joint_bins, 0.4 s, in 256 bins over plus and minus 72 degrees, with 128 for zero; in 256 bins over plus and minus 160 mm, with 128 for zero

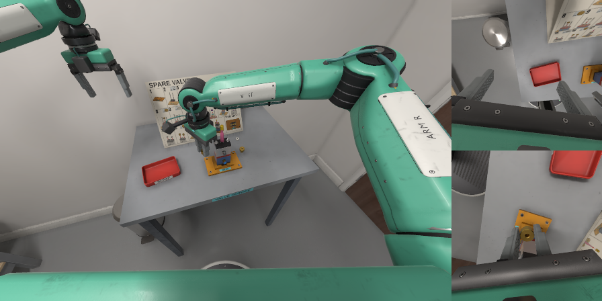R joints 107 8 -101 96 -75 80 -50, 513 77 137, 0 0 -100, 72 70 0, 24. L joints 124 50 -109 83 110 -100 31, 625 378 301, 0 0 -100, 0 -100 0, 110. Torso joints 587. Camera 136 1 529, 69 -1 -72, -1 -100 0

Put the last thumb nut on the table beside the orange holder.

124 121 119 129 124 118 162 41 128 128 128 128 128 128 128 255 128
